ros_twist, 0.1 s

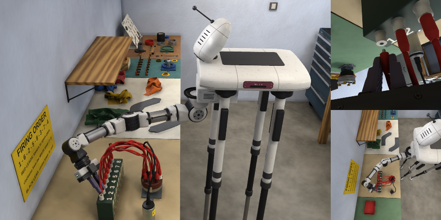R 663 493 168, -57 33 -75, -50 -87 -1, 13. Base. Camera 323 1619 1202, 4 -87 -49, -100 -5 0

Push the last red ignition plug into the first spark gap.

twist: {linear: {x: 0.004, y: 0.006, z: -0.029}, angular: {x: -0.08, y: -0.02, z: 0.01}}
gripper: {position: 0.000}
cmd_vel: {linear: {x: 0.000, y: 0.000}, angular: {z: 0.00}}
